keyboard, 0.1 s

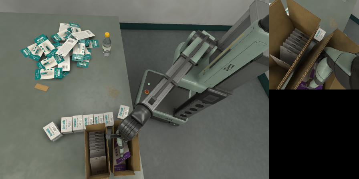R 77 838 72, 5 74 -67, -8 67 74, 50, tips 15 2 125, 15 90 125, 6 44 67, -10 41 60. Camera 1731, 16 89 43, 98 -18 0

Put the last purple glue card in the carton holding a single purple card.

> f11 x15
